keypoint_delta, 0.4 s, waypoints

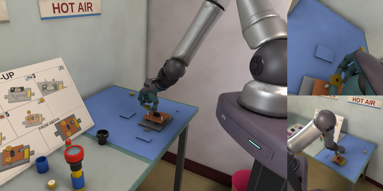R 25 437 812, 0 100 1, -67 -1 74, 9, tips 18 29 107, 18 63 108, 7 44 66, -10 41 59, -21 40 53. Base. Camera 1273, 1 42 91, 100 -2 0

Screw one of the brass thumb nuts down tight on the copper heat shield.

R503505495494500506506500492t500501499i501496499m500500500r500500500l501500501 B500500500
